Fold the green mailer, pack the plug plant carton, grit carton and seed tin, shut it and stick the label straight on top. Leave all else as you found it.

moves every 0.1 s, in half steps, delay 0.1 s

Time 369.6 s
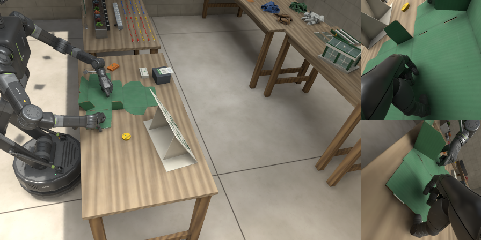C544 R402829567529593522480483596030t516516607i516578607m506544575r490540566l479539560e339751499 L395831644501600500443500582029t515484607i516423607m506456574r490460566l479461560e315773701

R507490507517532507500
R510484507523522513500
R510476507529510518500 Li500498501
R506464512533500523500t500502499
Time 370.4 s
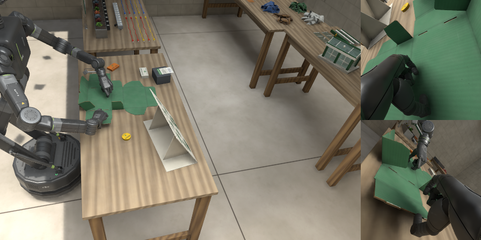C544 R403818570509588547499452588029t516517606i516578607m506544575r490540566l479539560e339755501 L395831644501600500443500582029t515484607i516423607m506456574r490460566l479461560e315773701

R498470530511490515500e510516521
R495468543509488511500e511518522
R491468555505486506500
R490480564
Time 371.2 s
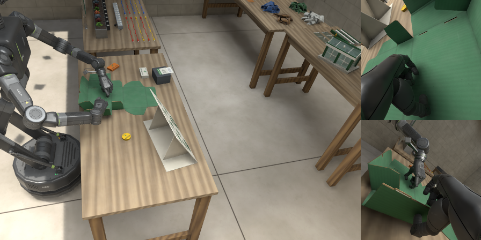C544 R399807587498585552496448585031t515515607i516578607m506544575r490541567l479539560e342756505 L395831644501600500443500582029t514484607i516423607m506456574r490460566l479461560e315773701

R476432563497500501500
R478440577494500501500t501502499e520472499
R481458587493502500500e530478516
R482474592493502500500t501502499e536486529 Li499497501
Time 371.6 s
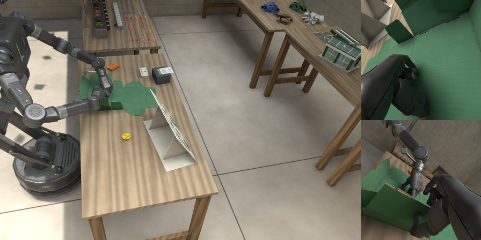C544 R395796601498588548496452587031t515515607i516578607m506544575r490541566l479539560e345751505 L395831644501600500443500582029t513483607i516423607m506456574r490460566l479461560e315773701

R484486579493500500500 Lt501501501
R496490517496500502500
R510490444t502503498r499498499
R519500399r499498498 Lt501501502i499498502
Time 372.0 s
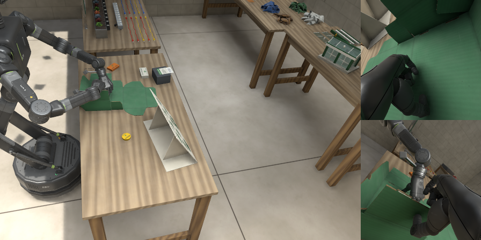C544 R394793605498589545496455589029t517517607i516578607m506544575r490540566l479539560e347749506 L395831644501600500443501582029t513483607i516422607m506456574r490460566l479461560e315773701

R519508394r500499499e466488457
R516490409r500501500 Lt502502502
R516466428t499498500
R510468461t499498501
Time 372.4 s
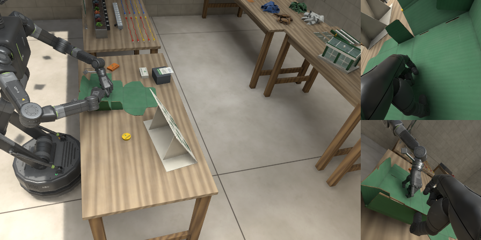C544 R397791585498589546496454589028t517518606i516578607m506544575r490540566l479539559e342746498 L395831644501600500443501582029t513484607i516423608m506456574r490460566l479461560e315773701

hold
hold
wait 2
R502500501 Lt503501502
hold
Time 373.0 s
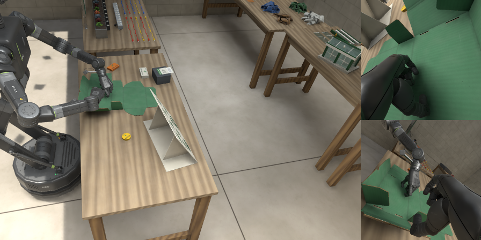C544 R397789584498589545496455589029t516516607i516578607m506544575r490540566l479539560e341745497 L395831644501600500443501582029t513484607i516423608m506456574r490460566l479461560e315773701

R500502500
hold
R502500501
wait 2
R505510535487508501500 Lt503501502
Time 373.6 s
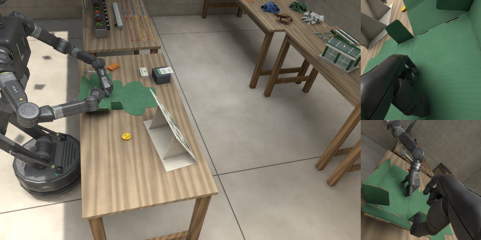C544 R397790583498589545496455589029t516516607i516578607m506544575r490540566l479539560e341745497 L395831644501600500444501583029t514484607i516423608m506456574r490460566l479461560e315773701

R508520569477514501500 L493516503t504503503i499495503
R507530592473518503500e548488540 L484484516499500497500t503512510i498488511
R507536595473518503500 L471446531501500491500t504515515i499480518
R502542596472518502500 L463416543502500487500t499515515i500488516
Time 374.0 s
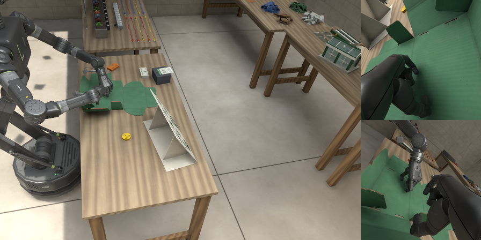C544 R399796598500596530507470595029t516516607i516578607m506544575r490540566l479539560e350743505 L393826647503600501444501583045t517493616i514410619m506456574r490460566l479461560e312773705

R500548592472518502500 L458404546501502484500t500506508i501499506
R499552589472520502500 L446412550503502485500t501500503i501504501
R501554586474520502500 L439426553502502487500t500499500i500502499
R504564576474518502500 L430440556502502487500t499500500
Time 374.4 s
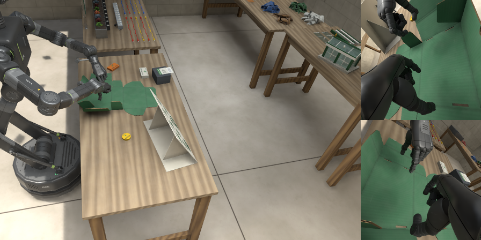C544 R399807616500599510520490597029t516516607i516578607m506544575r490540566l479539560e361742521 L383809657514599502445506583051t517498625i515408626m506456574r490460566l479461560e301767720

R504576558477514501500e529516588 L420452559502502487500t498501500
R501588534487508501500e511530566 L415460560502500487500
R498590513496504499500e496540541 L410470560502500487500
R498574499 L406486555502502487500
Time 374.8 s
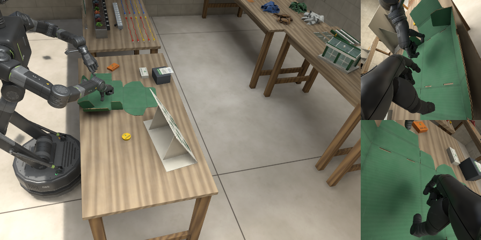C544 R400824625499600499526501596029t516516607i516578607m506544575r490540566l479539560e364748536 L367800670525597504446511583052t515499625i515408625m506456574r490460566l479461560e281757734

R499548497 L403504549502502487500
R499534497 L402524544502502487500
R499530497 L406540535502500487500
R498528496 L417546528504500488500
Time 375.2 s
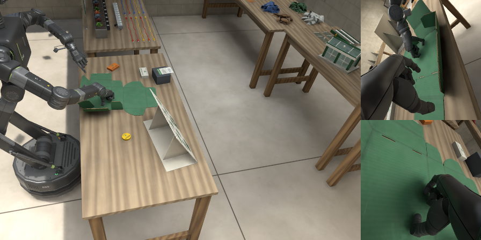C544 R400831625501600500527500596029t516517607i516577607m506544575r490540566l479539560e362752538 L347804679534594505448514584052t515499625i515408625m506456574r490460566l479461560e261739743

L432542524502502489500
L449536518501502491500
L470524508
Rt499499500
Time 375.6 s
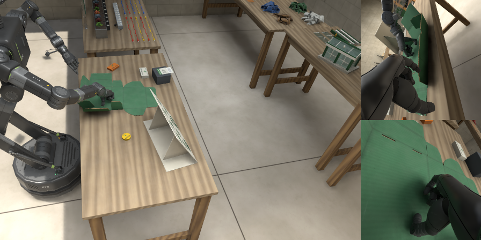C544 R400831625501600499527500596029t517517607i516578607m506544575r490540566l479539560e362752539 L335811682540591506450517585052t515499625i515408625m506456574r490460566l479461560e255731744

L504500501
Ri500500501 L504500501
hold
Ri499500502
L521520505
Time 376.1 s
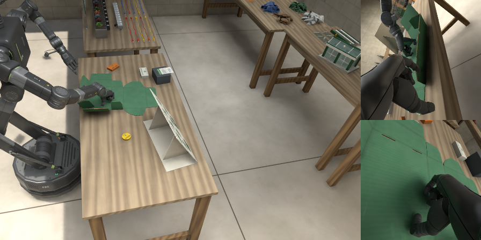C544 R400831625501600499527501596029t516516607i516577607m506544575r490540566l479539560e363752539 L335811682540591506450517585052t515499625i515408625m506456574r490460566l479461560e255731744

Rt498500500 L544554511
L559558514501502503500
L560524512501506506500e549522500
Ri499501502 L554488513504510508500e545496505
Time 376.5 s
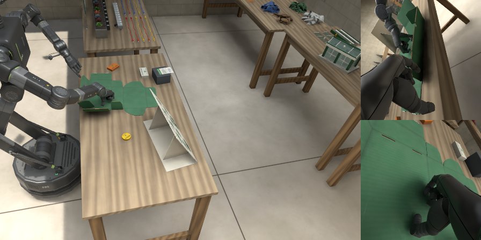C544 R400831625501600500527500596029t516516607i516577607m506544575r490540566l479539560e363752539 L342820685539592506450516585052t515499625i515408625m506456574r490460566l479461560e262739743

L551474511503512509500e538492504
L563474504503514514500
Ri499502502 L590476496502518521500
L606480481503524527500i500499500
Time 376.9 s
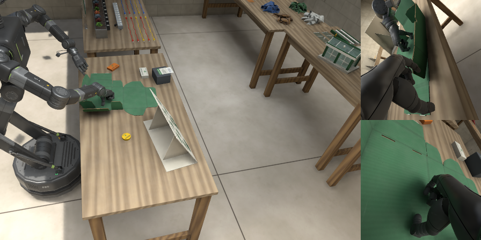C544 R400831625501600500527500596029t516516607i516577607m506544575r490540566l479539560e362752539 L354816686532595505457510590051t515499625i515409626m506456574r490460566l479461560e273742742

L599482462503528527500
L576488446503528524500
Ri499503502 L550494438502528521500
Rt498501500 L530502431502526518500
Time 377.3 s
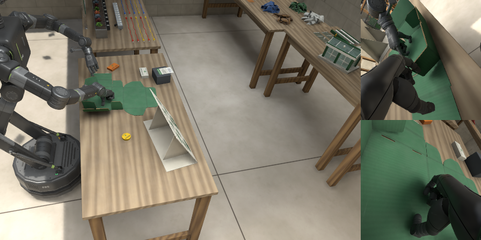C544 R400831625501600500527500596029t516516607i516577607m506544575r490540566l479539560e362752538 L371813678516599501474503597052t515499625i515408626m506456574r490460566l479461560e295752734

L510510429501518513500i500498500
L490516430503510507500
Ri499503502 L469518432501504503500
L456522440i500499499
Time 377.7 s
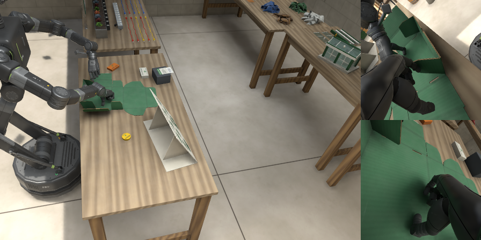C544 R400831625501600500527500596029t516516607i516577607m506544575r490540566l479539560e362752538 L371815664508600501486500599052t515499625i515408626m506456574r490460566l479461560e303756728

L444528451e481510504
L460514477i499499499
Ri499503502 L506480516
L540452552500498500500
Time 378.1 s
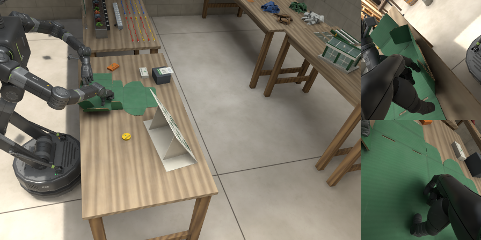C544 R400831625501600500527500596029t516517607i516577607m506544575r490540566l479539560e362752538 L362818656508600501486500599052t515499625i514407625m506456574r490460566l479461560e300756729

L543446576500494500500
L536466564499492502500t500497499i501508493
L546494525497490501500t500494495i501514485
L563512497496490499500t500490488i502513484
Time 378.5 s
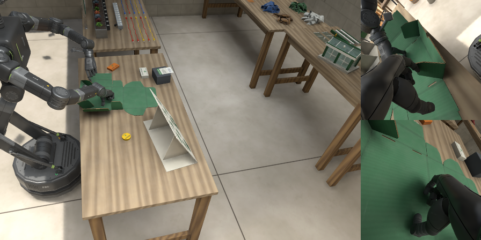C544 R400831625501600500527500596029t516517607i516577607m506544575r490540566l479539560e362752538 L369809668508600501482501598048t515497624i515413622m506456574r490460566l479461560e300752731

L573514507496488499500t501488483i500503492
L582508530496488499500t500492489i500501498
L583506542497488498500t500495499i501505497r500500499l500500499
L580510543497490498500t499502501i500501498r499500500l501500500
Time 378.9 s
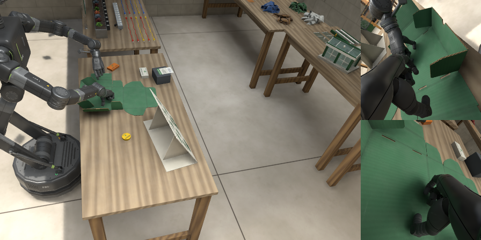C544 R400831625501600500527500596029t516517607i516577607m506544575r490540566l479539560e362752538 L384811671509600498474504596031t516485609i515421610m506456574r490460566l479461560e308755726

L578516542497490498500t500499499i500501501l501500500
L576524538497488498500t501491494i501505499m500500497r500500498l500499498
Rt498500501 L577536533496488499500t501498496i500500499m500500501r501500500l500500501
L563552524497488501500t500500501i501502498m500501500l500499500
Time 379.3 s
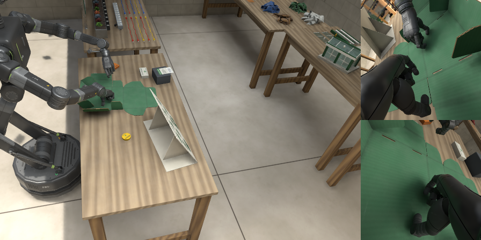C544 R400831625501600500527500596029t516517607i516577607m506544575r490540566l479539560e362752538 L399815679510599496466507594024t516480608i516426608m506456572r490460565l479461558e317757718

L544566513498488499500t500504500i500496500m500500502r500500501l500500501e532516454
L524566507499490497500i500498500e518516466
Rt497499501 L511540502
hold
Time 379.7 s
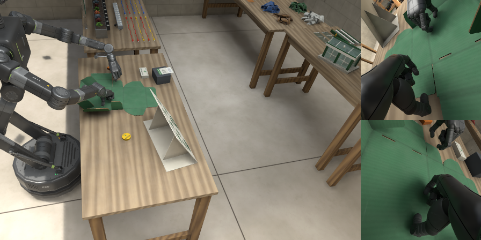C544 R400831625501600500527500596029t516517607i516577607m506544575r490540566l479539560e362752538 L407827682511599495460509591028t516483607i517423607m506456574r490460566l479461559e322759710

L502500501500500500500
hold
Ri499504503 L502502501
L506516502
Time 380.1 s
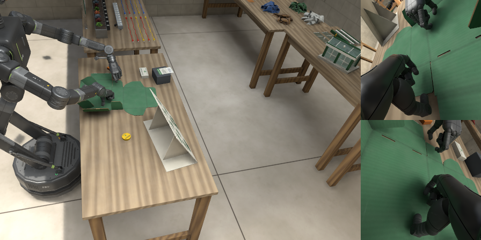C544 R400831625501600500527500596029t516516607i516577607m506544575r490540566l479539560e362752538 L406827682511599495460509591029t516483607i516423607m506456574r490460566l478461559e322759710

L510530500
Rt497500500 L510526492
L509510484497500501500
L504496488486500495500t499500500
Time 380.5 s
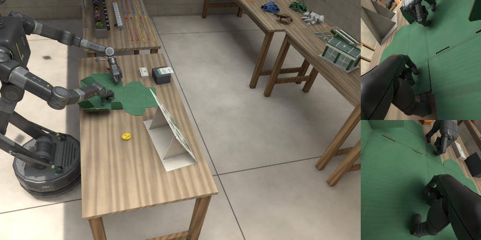C544 R400830625501600500527500596029t516516607i516577608m506544575r490540566l479539560e362752538 L408831681511599495460510591029t516483607i516423607m506456574r490460566l478461559e324761706

Ri499505502 L501486496474502489500
L501478498466504486500
L501474498463504484500
L502472497463502484500t501499499
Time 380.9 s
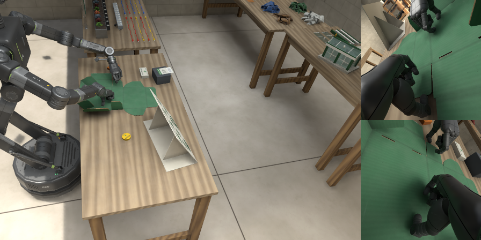C544 R400831625501600500527500596029t516516607i516577607m506544575r490540566l479539560e362752538 L408827680519596477462528588030t515485608i516423607m506456574r490460566l478461559e322763706

L502470494463502484500
L504464488469504486500t501498498
L504462481477504491500
Ri499506502 L505460472486502495500t501498499
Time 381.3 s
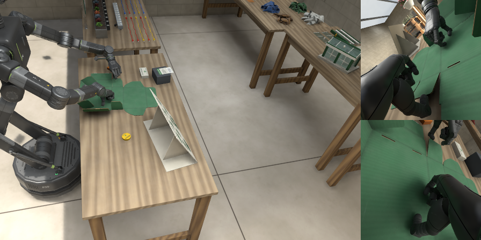C544 R400831625501600500527500596029t516516607i516577607m506544575r490540566l479539560e362752538 L408820680528585456468551580030t516484607i516423607m506456574r490460566l478461559e321765705

L509462462
L509466452
L510470446e489504509
L512484440502500501500e499502502
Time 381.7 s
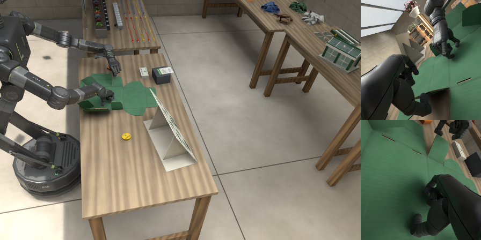C544 R400831625501600500527500596029t516517607i516577607m506544575r490540566l479539560e362752538 L409812673529583453469555578027t516482606i516423607m506456574r490460566l478461559e318766708

L519498433505500503500
Ri499505503 L519514423513500506500t500502500
L519524416518498510500t500503500
L516532416523498509500t500502500
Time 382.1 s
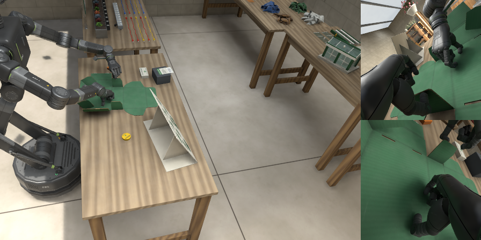C544 R400831625501600500527500596029t516517607i516578607m506544575r490540566l479539560e362752538 L412812659526587458468549581028t517482606i516423607m506456574r490460566l478461559e321766704

L514544427525498510500
L511558442525498510500
L511564456522496510500
Rt497499501 L507556473517498507500t499501500
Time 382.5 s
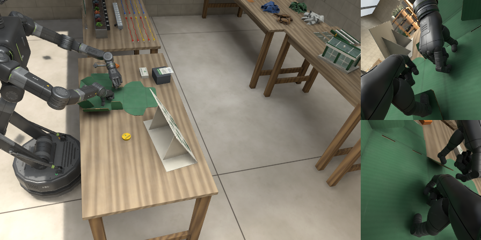C544 R400831625501600500527499596029t516517607i516577607m506544575r490540566l479539560e362752538 L414821646520595474463532588029t517484607i516423607m506456574r490460566l478461559e327765696

L505534489509498504500
L501484516e501486523
L498446538502500501500
L499434555
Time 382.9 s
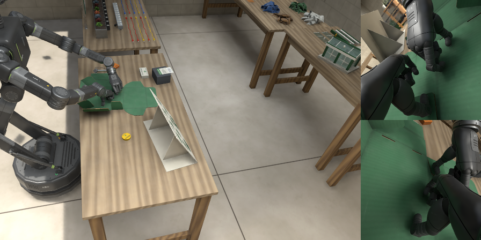C544 R400831625501600500527499596029t516517607i516577607m506544575r490540566l479539560e362752538 L414824645518597481461525589029t516484607i516423607m506456574r490460566l478461559e327763698

L495452557
L493470556t500499500
L494474559
L484478569501508503500
